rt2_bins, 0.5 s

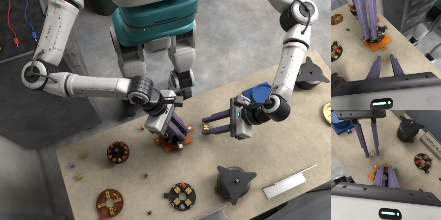R 513 -57 919, 34 41 -85, 77 -64 0, 16. L 505 36 883, -24 -59 -77, -93 37 0, 34. Base. Camera 747 -206 1788, -35 13 -93, 30 95 1

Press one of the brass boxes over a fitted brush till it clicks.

0 127 127 120 129 127 128 255 128 128 129 128 128 128 188 128 128 128
